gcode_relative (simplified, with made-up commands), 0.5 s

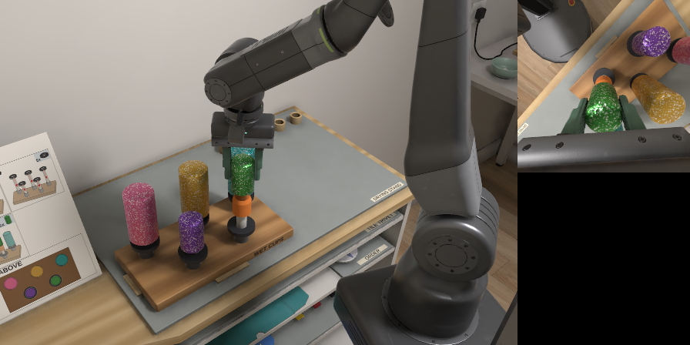R 367 248 208, 0 0 -100, 34 94 0, 45. Base. Camera -401 497 839, 74 -27 -62, -32 -95 3

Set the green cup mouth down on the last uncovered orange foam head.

G91 G1 X-0.6 Y-0.2 Z-29.3 A0.0 B0.0 C0.0 S43.2
